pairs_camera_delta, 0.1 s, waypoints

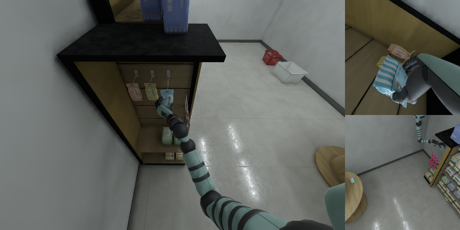R -41 -71 722, 16 -68 72, -98 -19 4, 56, tips 15 11 125, 24 81 126, 5 82 126, -13 75 122, -34 75 110. Base. Head -90 52. Camera 917, 0 -62 -79

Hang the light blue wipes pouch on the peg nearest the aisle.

position x=-1 y=-3 z=+7 rotation rx=+0.0 ry=-0.3 rz=-0.4 grip=-16 thumb thumb_x=+0 thumb_y=+5 thumb_z=+0 index index_x=+0 index_y=-3 index_z=+0 middle middle_x=+0 middle_y=-3 middle_z=-1 ring ring_x=+0 ring_y=+0 ring_z=+0 little little_x=+0 little_y=+1 little_z=+0 | base forward=+1 left=+0 turn_left=+0.0 | head pan=+0.7 tilt=+0.1
